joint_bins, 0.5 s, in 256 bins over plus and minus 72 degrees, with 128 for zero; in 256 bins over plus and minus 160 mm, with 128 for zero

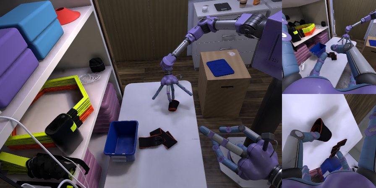R joints -24 74 92 131 -61 -46, 473 -490 95, 31 53 -79, 64 50 59, 89, tips 0 -54 179, 146 0 158, 0 54 179, -144 0 159. L joints 57 10 65 133 -124 113, 717 98 535, 0 -98 -19, -79 -12 60, 24, tips 0 22 179, 146 0 157, 0 -22 179, -146 0 157. Camera 1078 303 1140, -30 -66 -69, -83 54 -15

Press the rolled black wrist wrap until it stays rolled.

129 128 143 84 133 212 116 128 128 128 128 128 128 128 128 128 128 128 128 128 128 128 128 128 128 31 128 128 128 128 128 128 128 128 128 128 128 128
